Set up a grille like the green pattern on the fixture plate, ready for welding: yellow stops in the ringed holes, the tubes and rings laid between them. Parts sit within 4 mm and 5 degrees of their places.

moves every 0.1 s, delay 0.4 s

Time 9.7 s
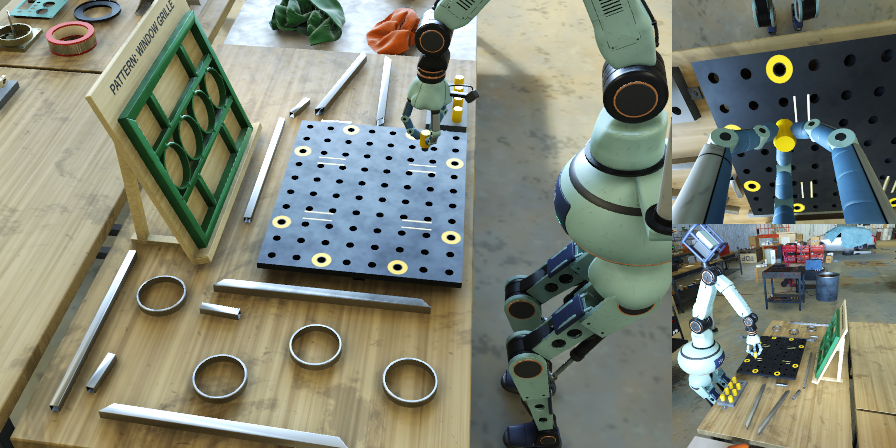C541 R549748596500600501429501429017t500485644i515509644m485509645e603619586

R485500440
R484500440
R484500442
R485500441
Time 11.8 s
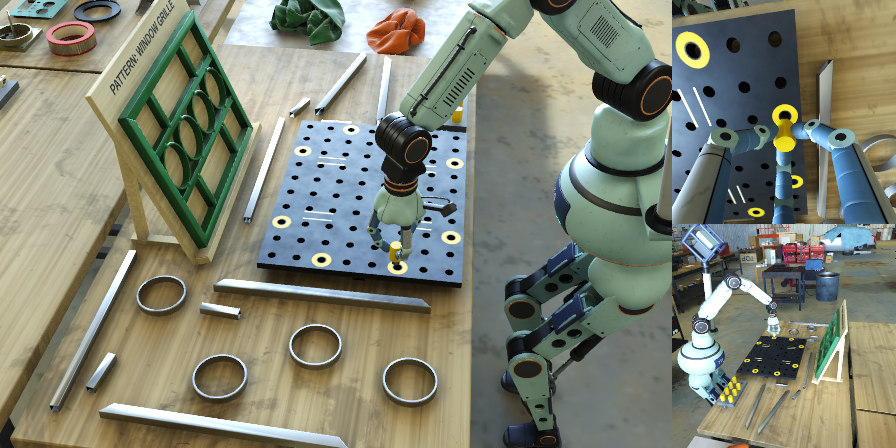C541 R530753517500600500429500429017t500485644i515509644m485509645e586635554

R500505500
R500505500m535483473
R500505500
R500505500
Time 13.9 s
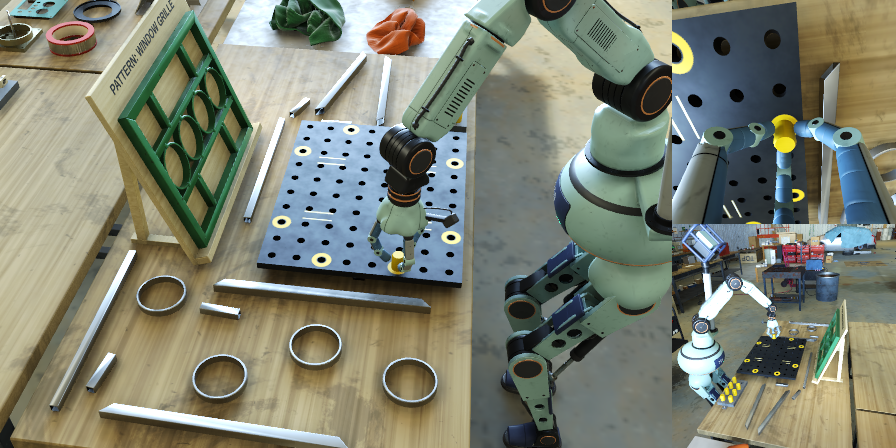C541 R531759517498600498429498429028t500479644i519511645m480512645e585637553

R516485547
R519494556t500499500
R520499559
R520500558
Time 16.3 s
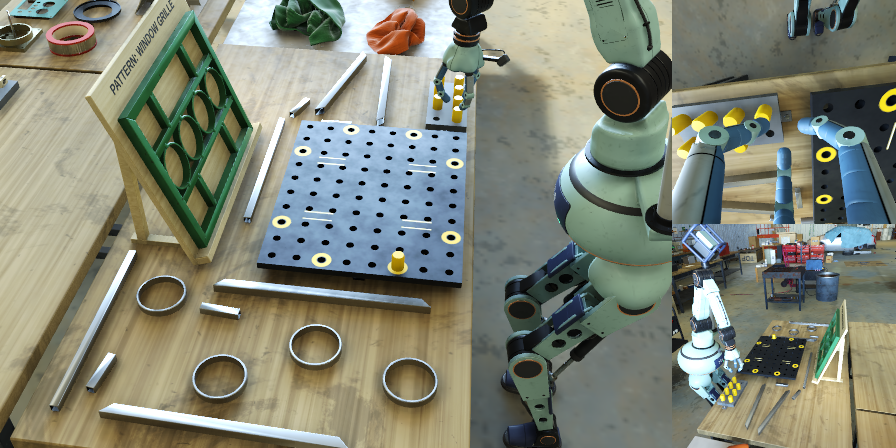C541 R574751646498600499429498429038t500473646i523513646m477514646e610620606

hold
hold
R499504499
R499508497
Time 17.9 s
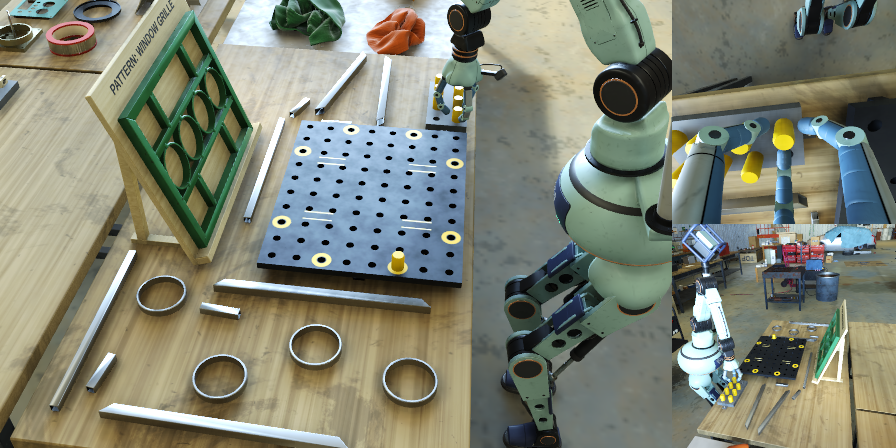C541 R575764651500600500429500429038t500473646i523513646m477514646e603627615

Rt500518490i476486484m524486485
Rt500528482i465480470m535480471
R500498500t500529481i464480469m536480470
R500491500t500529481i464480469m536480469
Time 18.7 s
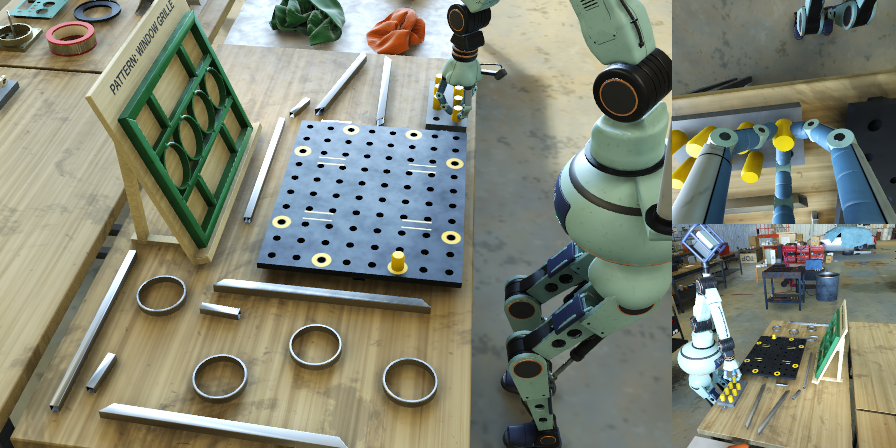C541 R575763651500600500429500429018t500484645i515508645m485508645e603627615

R474485461
R467494451500500500500
R466498448
R466500446
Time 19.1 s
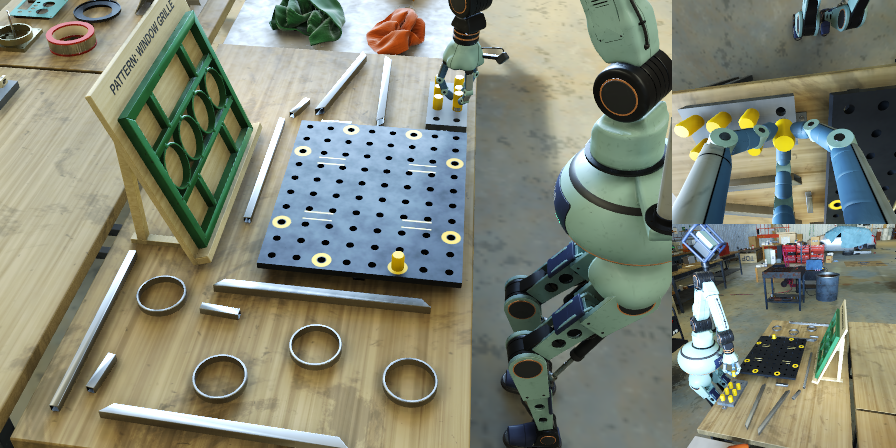C541 R572750647499600500429500429018t500484645i515508645m485508645e609620606

R468500446
R472500444
R477500442
R484500439
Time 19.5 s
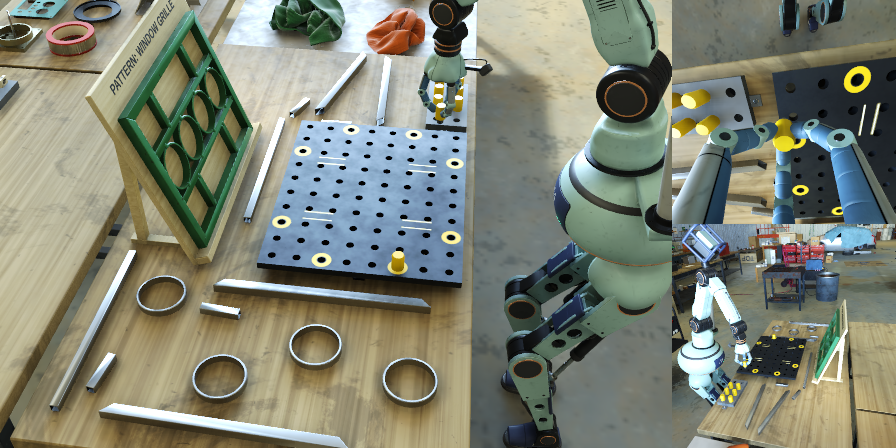C541 R558748624500600501429500429018t500484645i514508645m485508645e606619596

R490500438
R497500436
R503501436
R509501437
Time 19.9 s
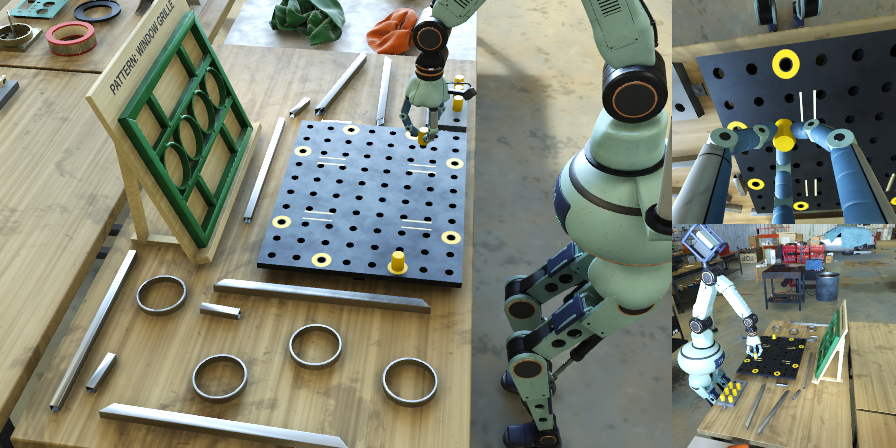C541 R548748599500600501429500429018t500484644i514508645m485508645e603619588

R514500437
R516500438
R517501440
R516504446
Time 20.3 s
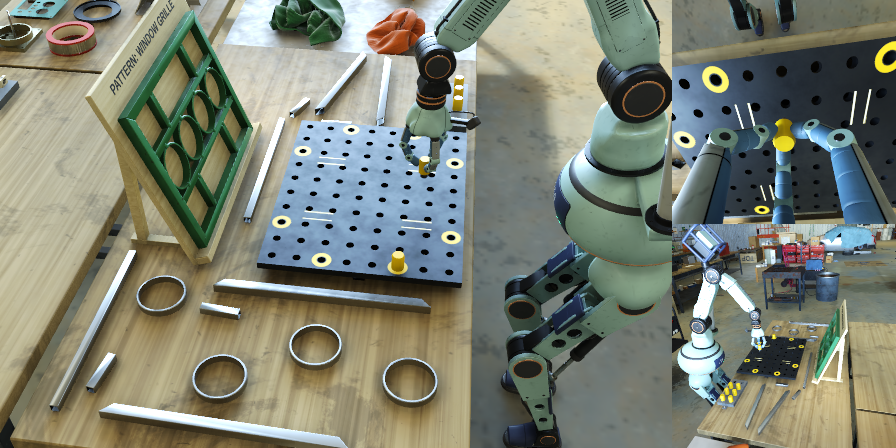C541 R548748575499600501429500429018t500484644i514508645m485508645e603619581

R514507453m537481469
R508511471
R504514489
R501510498
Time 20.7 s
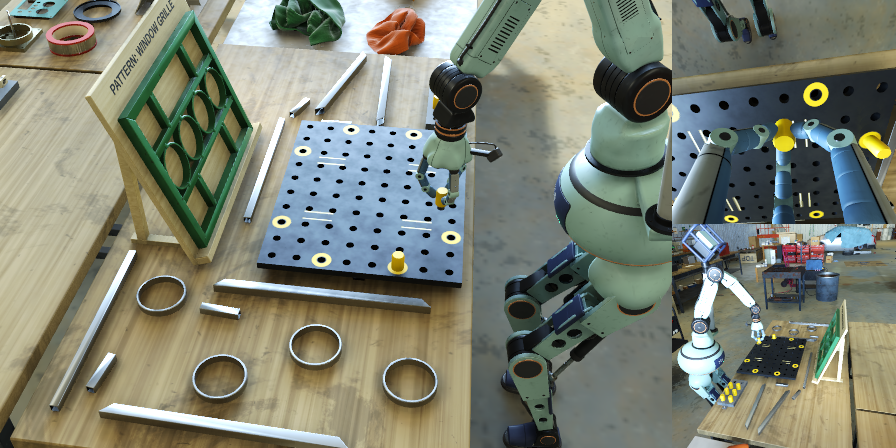C541 R555748549499600501429500429018t500484644i514508645m485508645e605618572

hold
R500500500
hold
hold
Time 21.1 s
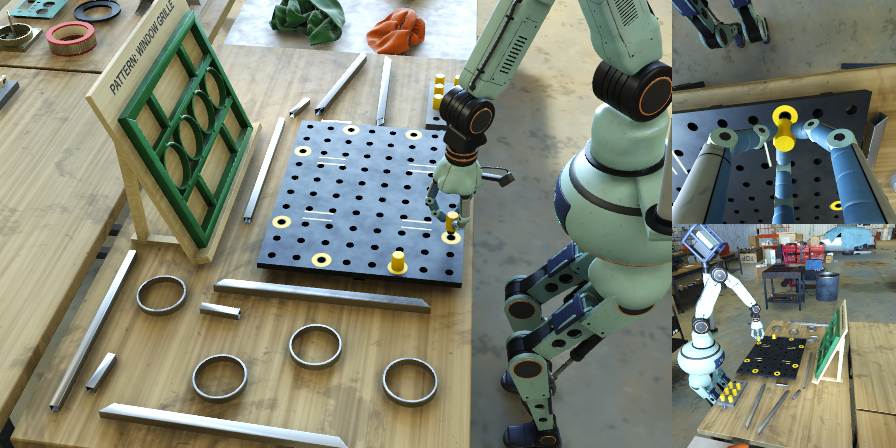C541 R558753538499600500429500429018t500484644i515508645m485508645e603620566

R501502499
R501503499500500501500
R501504499
R501504499499500501500
R500504500
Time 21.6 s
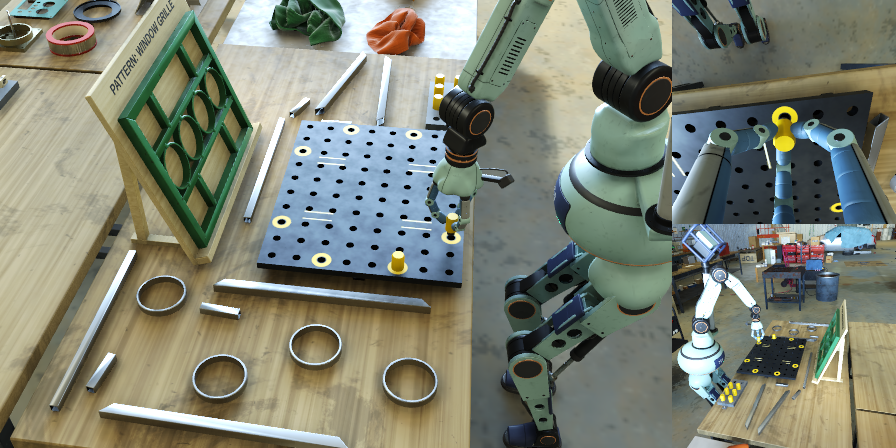C541 R558754538499600500429499429018t500484644i515508645m485508645e602621565

R500504500
R500504500
R500504500
R500504500
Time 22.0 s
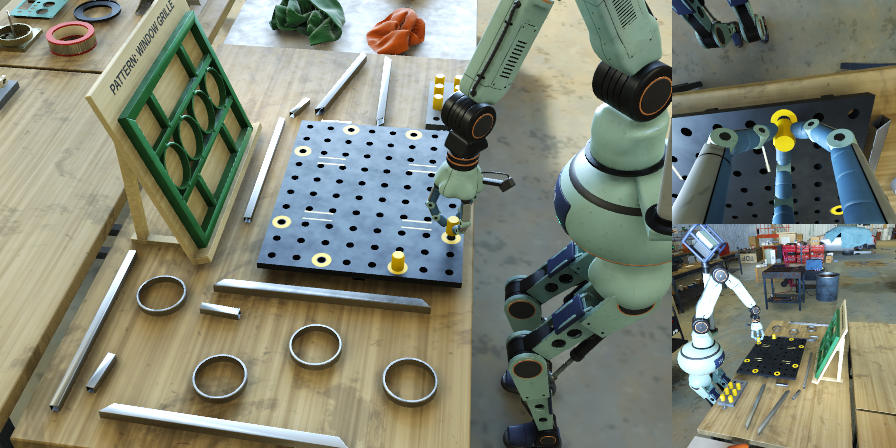C541 R559756538498600499429498429018t500484644i515508645m485508645e601621565

R500505500
R500504500
R500503500
R500502500
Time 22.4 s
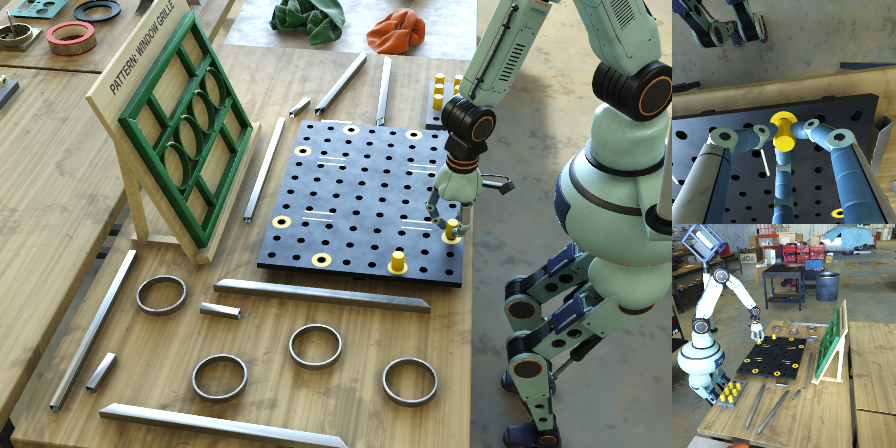C541 R559758538498600499429498429017t500484644i515508645m485508645e600622564

hold
hold
R500500500
hold
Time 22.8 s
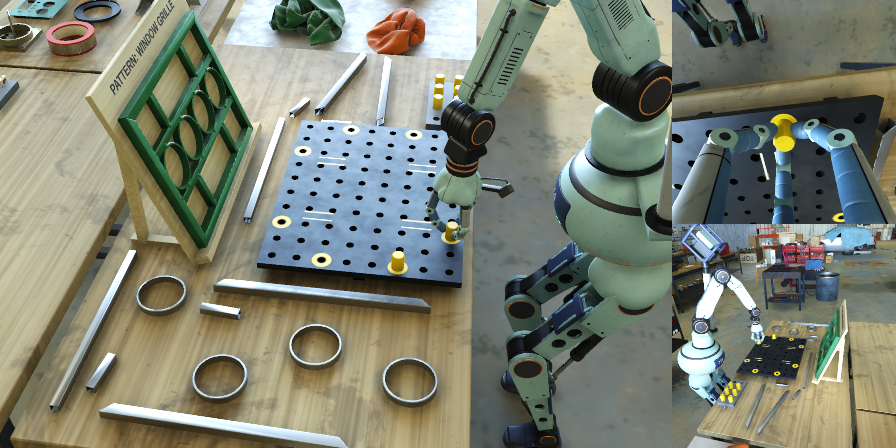C541 R559759538498600499429498429017t500484644i515508645m485508645e599623564

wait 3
Rt500527482m537481467
hold
hold
Rt500520489i473485481m528485480
Rt500506498i491495496m509495496
Rt500499500i501500500m499500500
Rt500497500i503501500m497502500
Rt500495500i505503500m496503500
Rt500492500i506504500m494504500
Rt500493501i506504501m495503501
Ri504502501
R500498500t500498501
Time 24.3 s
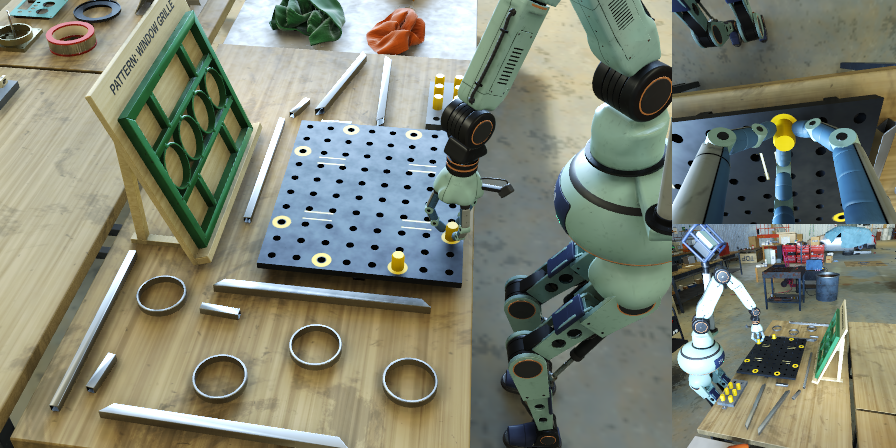C541 R559759538498600499429498429025t500480645i518510646m482510645e599623564

R500491501
R501484505
R502479519
R502478535
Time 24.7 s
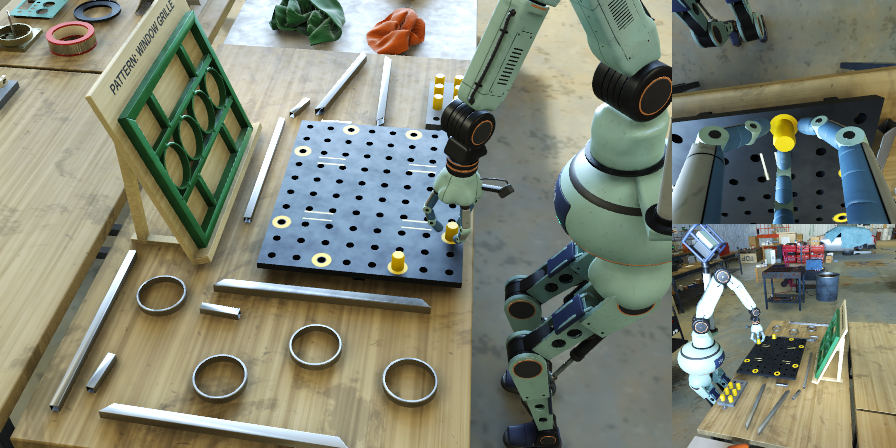C541 R559759538498600499429498429037t500474646i523513646m477513646e599623564

R502486549
R503495559501500499500
R503499562
R503500563
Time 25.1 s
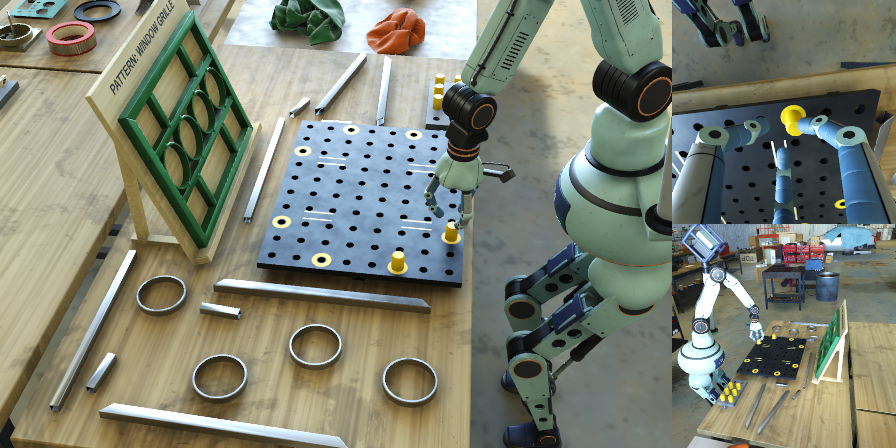C541 R559751546498600499429497429037t500473646i523513646m477513646e606618570

R504501564
R503500564
R503500563
R503500565
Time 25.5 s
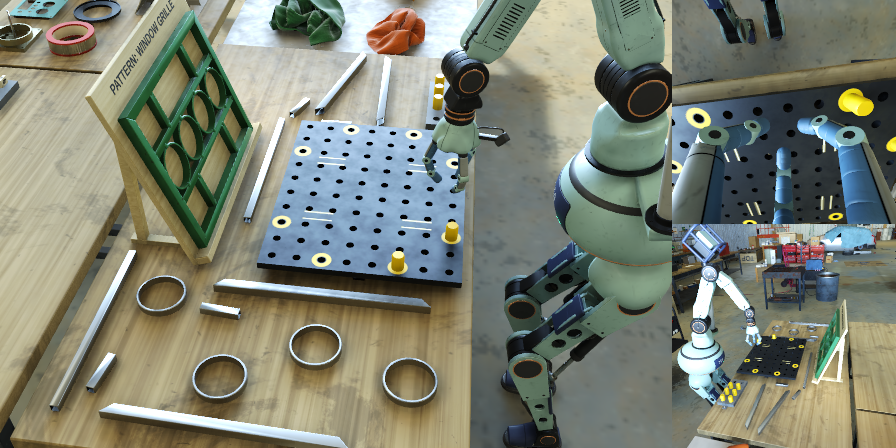C541 R560749572499600499429498429037t500473646i523513646m477513646e610615580

R503500565
R503500564
R503501563502500499500
R503501564
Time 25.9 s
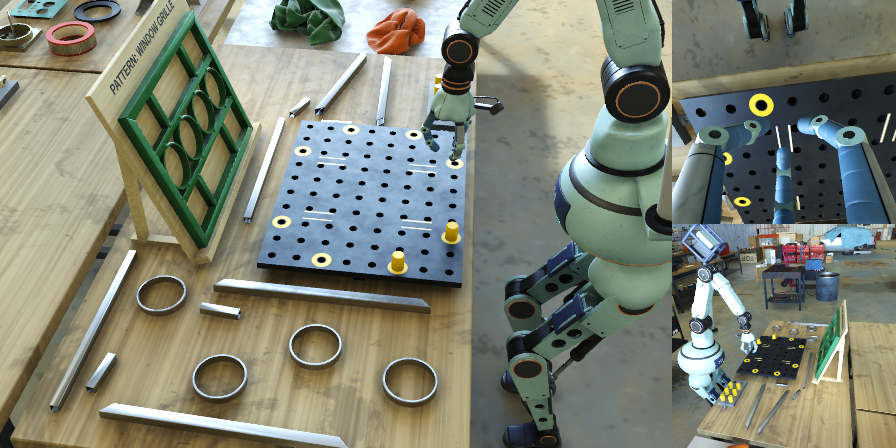C541 R562749596499600499429498429037t500473646i523513646m477513646e611615586

R503501564
R503500565
R503500563
R503502561
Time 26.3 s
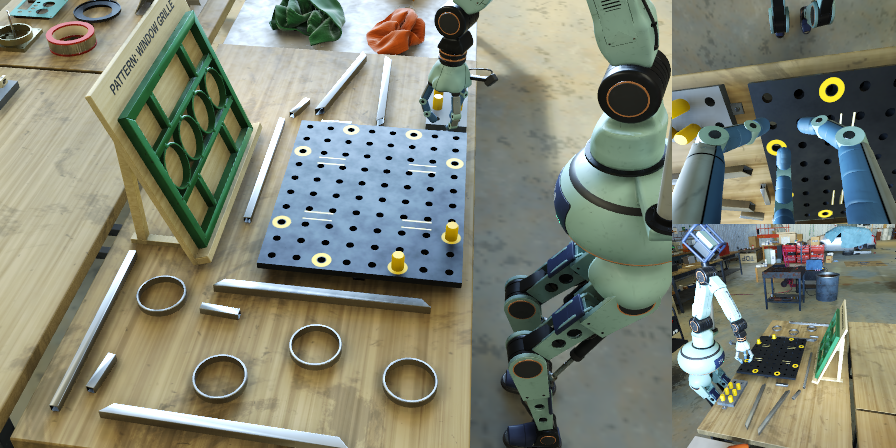C541 R563749624499600499429499429037t500473646i523513646m477513646e609617595

R503508556
R502514543
R501517525
R500516509
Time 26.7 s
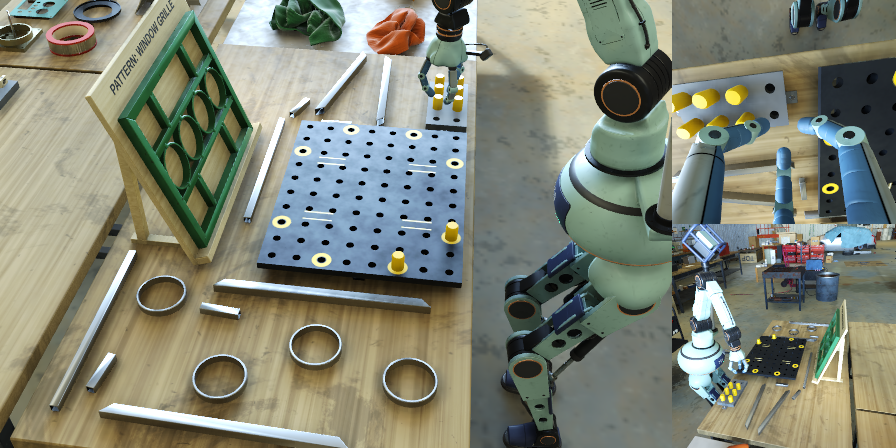C541 R564749651499600499429499429037t500473646i523513646m477513646e606622607

R500510502
hold
hold
R499500499
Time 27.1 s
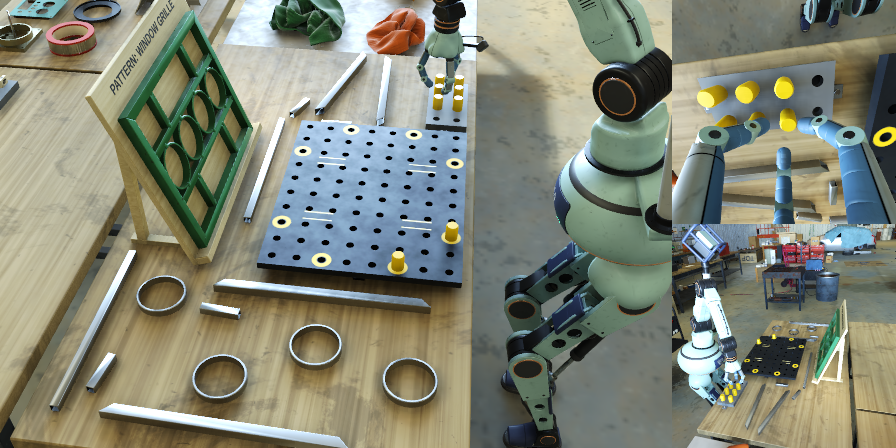C541 R565755667500600500429499429037t500473646i523513646m477513646e602629619

R498500496500500499500
R497500493
R497500495
hold
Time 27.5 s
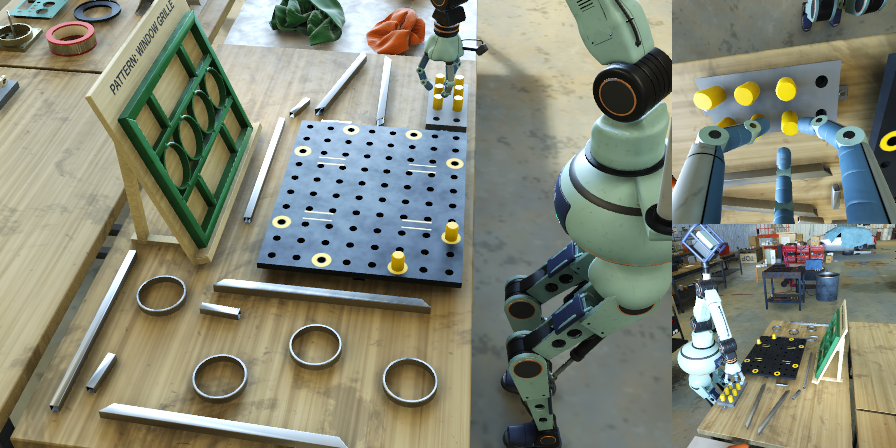C541 R565756667499600500429500429037t500473646i523513646m477513646e601630620

hold
R501505500
R501510500
R500512500
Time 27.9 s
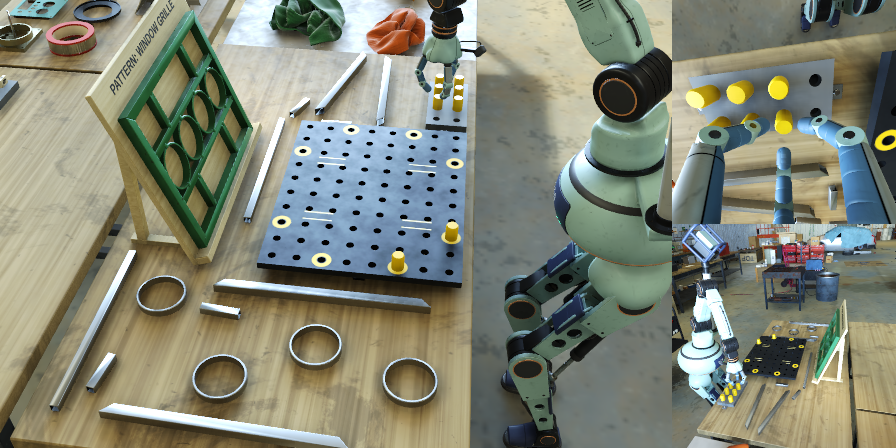C541 R564756665500600500429501429037t500473646i523513646m477513646e601630619

R500513500
R501512500500500501500
R501510500
R500505500
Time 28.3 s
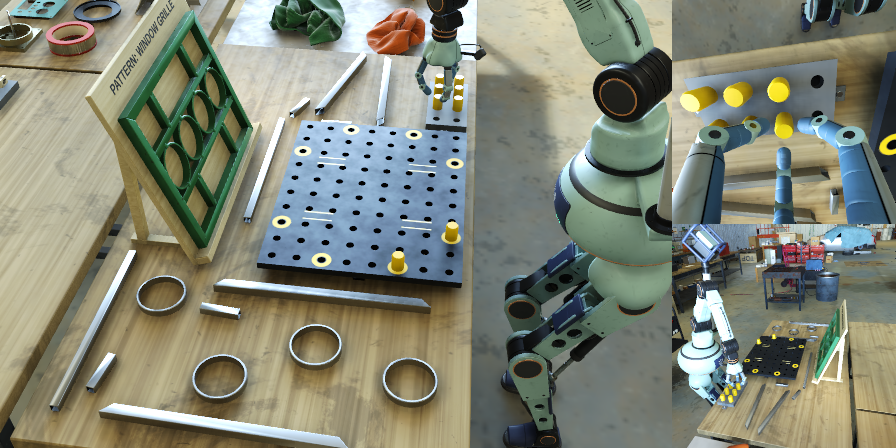C541 R564760665500600500429500429037t500473646i523513646m477513646e600632620

hold
hold
hold
Rt500511500i490495500m509495500
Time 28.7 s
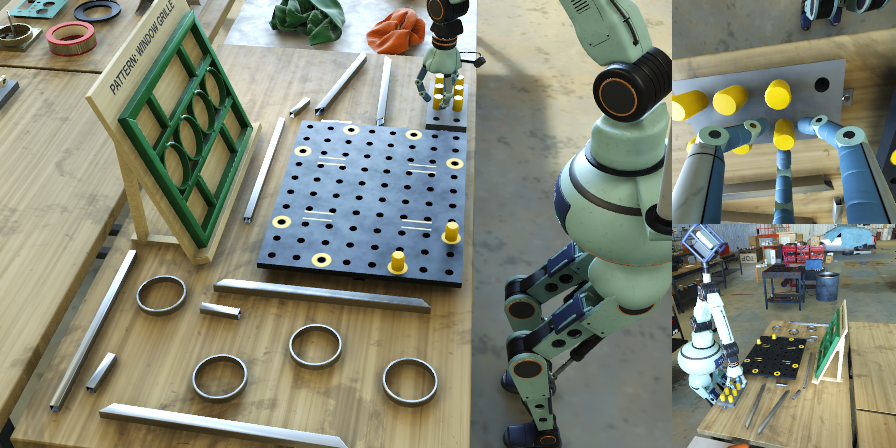C541 R564764665500600500429500429037t500473646i523513646m477513646e598634622

hold
Rt500506500i495498500m504498500
Rt500508496i488493494m512493494
Rt500517490i477486484m524486484
Rt500526484i467481474m533481474
R500495500t500519489i474485482m526485482
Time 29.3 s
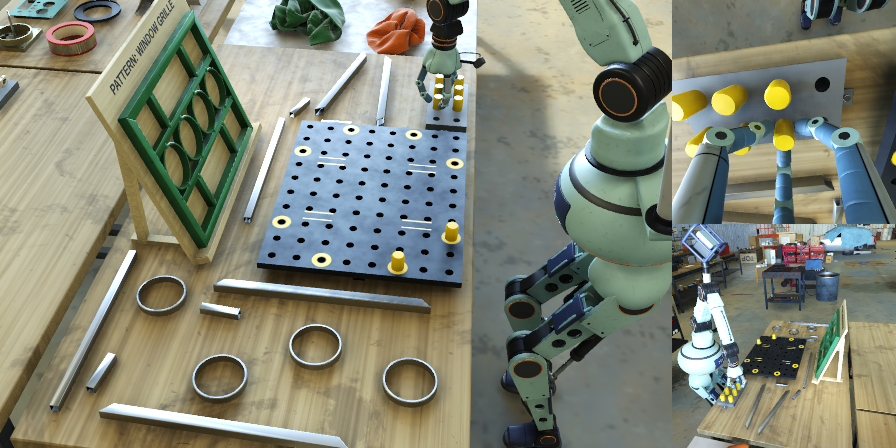C541 R564764665499600500429500429022t500482646i517510647m483510647e598634622

R500487500t500520489i473485482m527485482
R500476500i473485481m527485481
R500466498
R501467485t500523486i470483477m531483477
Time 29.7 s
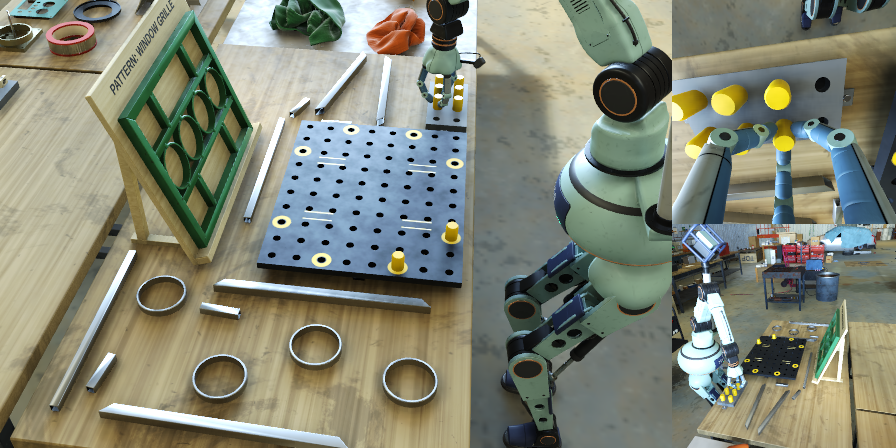C541 R564764665500600500429500429018t500483645i515508645m485508645e598633622

R502477463t500526484i467481473m534481473
R502488447t500529481i464480468m537480468
R502495439
R503499437t500528481
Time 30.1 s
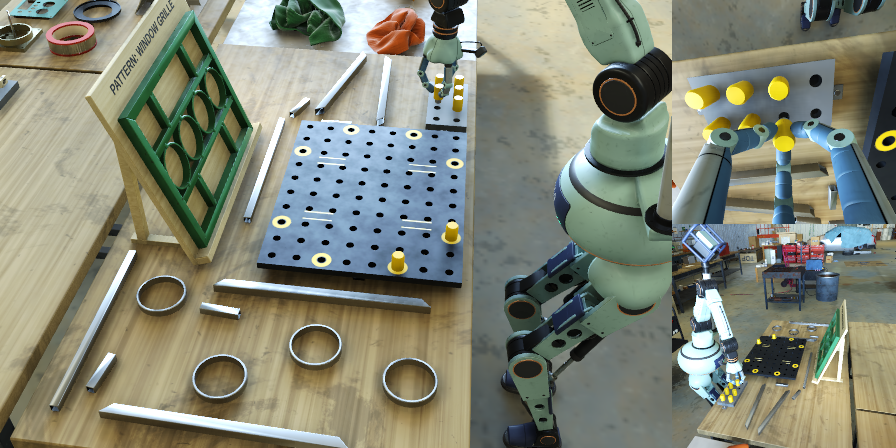C541 R564754665499600500429500429018t500483645i515508645m485508645e602629618

R503499437
R503499437
R503500437
R502502440
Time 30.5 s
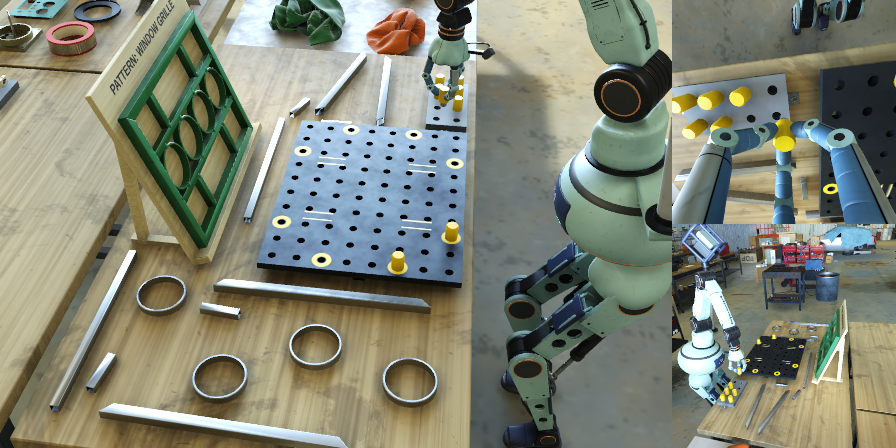C541 R565748641499600501429500429017t500484645i515508645m485509645e609619601

R502505448
R501509462
R500514480
R500512493
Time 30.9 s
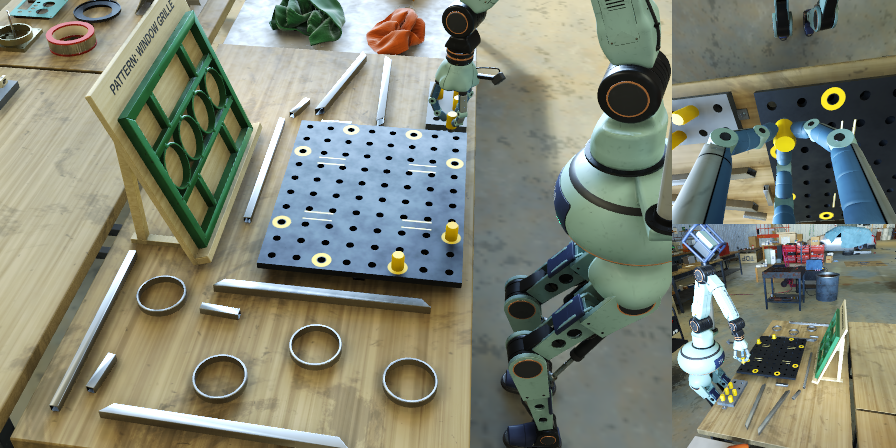C541 R567748617499600501429500429017t500484644i515508645m485509645e613615592

R500506498
R500501500499500500500
hold
hold
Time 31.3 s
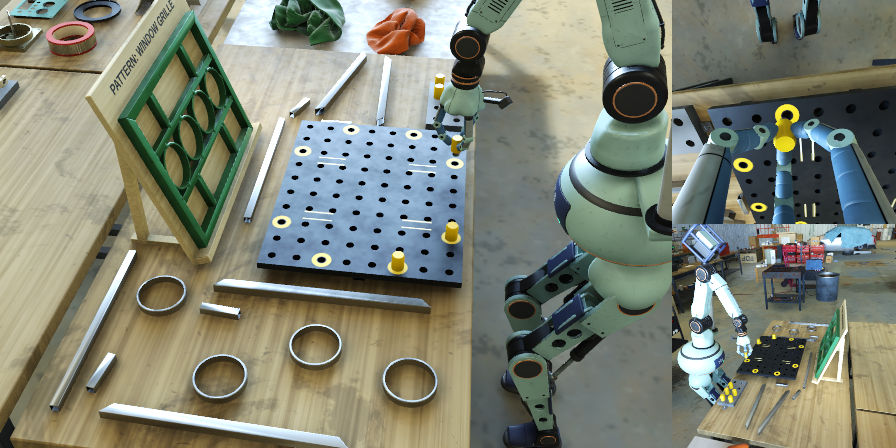C541 R568753601500600501429500429017t500484644i515508645m485509645e611616588

R500501500
R500503500499500501500
R500504500
R500504500499500501500
